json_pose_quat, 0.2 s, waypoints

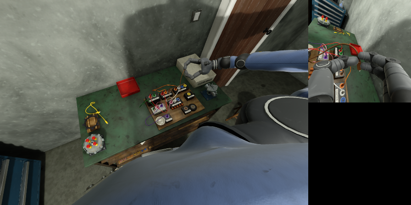R 617 -486 1153, 48 81 -33, 82 -29 49, 1, tips 0 -15 158, 15 5 160, -15 13 160. Base. Head -24 58. Camera 115 -39 1744, 48 -21 -85, -40 -92 -1
{"arm": {"position": [0.617, -0.486, 1.153], "rotation": [0.142, -0.575, -0.578, -0.562], "gripper": 0.001, "thumb": [0.000, -0.015, 0.158], "index": [0.015, 0.005, 0.160], "middle": [-0.015, 0.013, 0.160]}, "base": [0.000, 0.000, 0.000], "head": [-0.411, 1.012]}

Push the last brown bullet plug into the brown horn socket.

{"arm": {"position": [0.558, -0.478, 1.143], "rotation": [0.192, -0.596, -0.524, -0.577], "gripper": 0.000, "thumb": [0.000, -0.012, 0.157], "index": [0.015, 0.003, 0.159], "middle": [-0.015, 0.010, 0.159]}}
